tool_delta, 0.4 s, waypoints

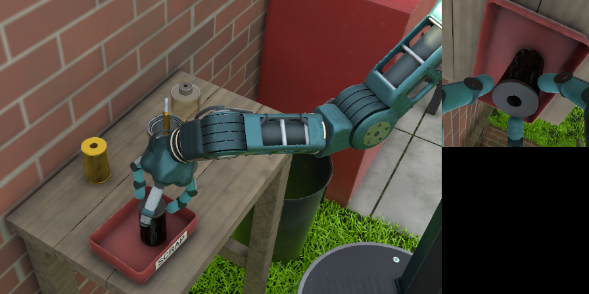R -85 761 626, -29 95 -8, 70 15 -70, 54, tips 0 -35 151, 31 18 152, -31 18 152. Camera 1676, 3 70 72, 100 -5 0

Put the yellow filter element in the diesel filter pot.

R491481466501500496515t500492501i506503500m493504500
